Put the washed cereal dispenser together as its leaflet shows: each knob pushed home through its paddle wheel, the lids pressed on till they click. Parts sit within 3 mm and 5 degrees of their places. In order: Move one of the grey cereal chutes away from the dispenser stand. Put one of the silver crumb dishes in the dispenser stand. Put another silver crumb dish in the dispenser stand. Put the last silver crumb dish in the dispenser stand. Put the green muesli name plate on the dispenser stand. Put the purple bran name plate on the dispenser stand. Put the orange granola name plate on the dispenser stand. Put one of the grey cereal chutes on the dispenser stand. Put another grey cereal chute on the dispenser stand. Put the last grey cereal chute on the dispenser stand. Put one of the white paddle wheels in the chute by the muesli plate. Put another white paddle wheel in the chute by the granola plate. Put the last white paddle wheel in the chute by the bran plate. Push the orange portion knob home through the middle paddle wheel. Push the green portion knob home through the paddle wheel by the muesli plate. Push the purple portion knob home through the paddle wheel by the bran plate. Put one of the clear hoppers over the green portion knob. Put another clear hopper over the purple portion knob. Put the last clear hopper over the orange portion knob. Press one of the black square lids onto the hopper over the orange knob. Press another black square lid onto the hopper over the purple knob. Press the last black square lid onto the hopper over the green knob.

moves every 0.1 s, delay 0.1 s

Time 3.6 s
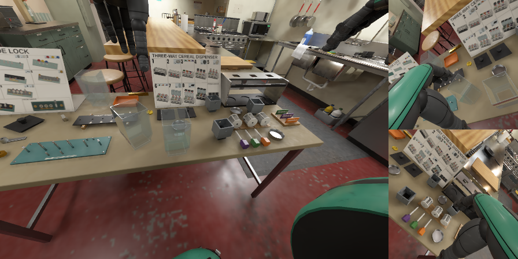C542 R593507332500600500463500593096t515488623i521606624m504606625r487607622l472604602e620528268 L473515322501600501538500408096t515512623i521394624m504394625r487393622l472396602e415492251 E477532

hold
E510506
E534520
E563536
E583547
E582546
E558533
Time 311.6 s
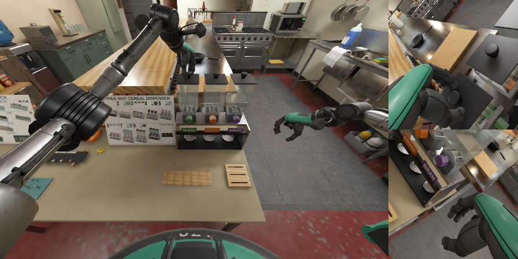C546 R596602342499600499458500591036t515521624i524572625m506573626r490540566l479539559e627537241 L493556389501600500462501407037t515479624i524428626m506427625r490460566l479461559e438540302 E500545

L499500500
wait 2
L500485500
L500472497t500503500i500497500m500497500
L500469483t500508500i500492500m500492500
L499478469t500511500i500489500m500489500
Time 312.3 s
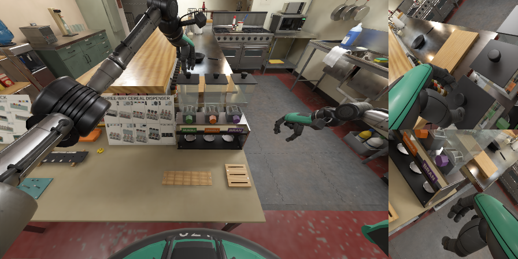C546 R596602342499600499458501591036t515521624i524572625m506573626r490540566l479539559e627537241 L493549388501600500462501407040t515481624i524426626m506425625r490460566l479461559e439537303 E500545

L499486458
L498491453
L498494451
L499494451e480510494
L500494452
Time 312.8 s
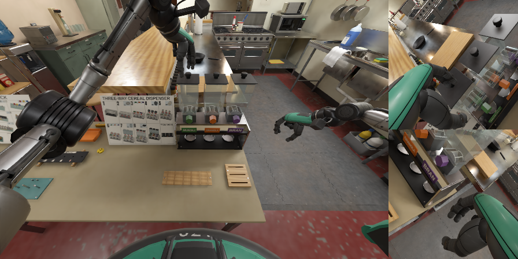C546 R596602342499600499458500591036t515521624i524572625m506573626r490540566l479539559e627537241 L493543367502600501463502407059t515490624i524416626m506416625r490460566l479461559e429543301 E500545

L500495455
L500497470
L500499487
L500500498499500501500
hold
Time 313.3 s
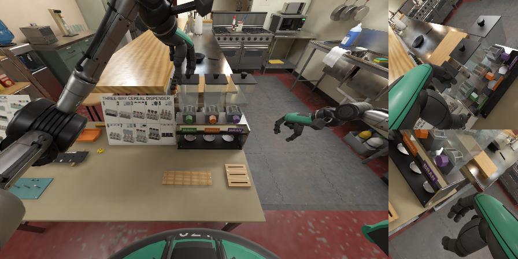C546 R596602342499600499458500591036t515521624i524572625m506573626r490540566l479539559e627537241 L493541352502600501463501407059t515490624i524416626m506416625r490460566l479461559e423546299 E500545

hold
hold
hold
hold
hold
hold
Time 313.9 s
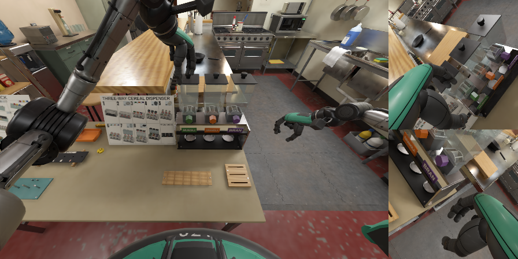C546 R596602342499600499458500591036t515521624i524572625m506573626r490540566l479539559e627537241 L493541352501600501463501407059t515490624i524416626m506416625r490460566l479461559e423546299 E500545

hold
hold
hold
hold
hold
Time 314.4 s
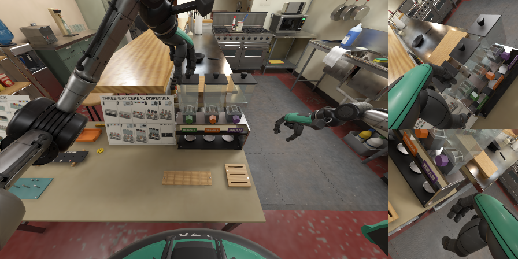C546 R596602342499600499458500591036t515521624i524572625m506573626r490540566l479539559e627537241 L493541352501600500463501407059t515490624i524416626m506416625r490460566l479461559e423546299 E500545

done
